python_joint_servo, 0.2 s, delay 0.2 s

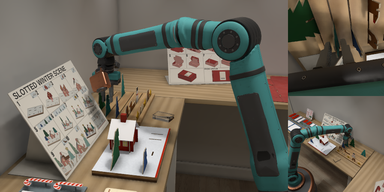R joints 11 16 88 0 76 -115, 799 -149 86, 0 0 -100, -97 -24 0, 22. Base. Camera 104 933 548, 41 -85 -33, -90 -43 0
arm.servo_j([0.199, 0.275, 1.535, -0.001, 1.322, -2.013])
arm.gripper.move(0.022)
base.move(0.000, 0.000, 0.000)

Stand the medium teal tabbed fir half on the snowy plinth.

arm.servo_j([0.198, 0.275, 1.536, -0.001, 1.323, -2.011])
arm.gripper.move(0.000)
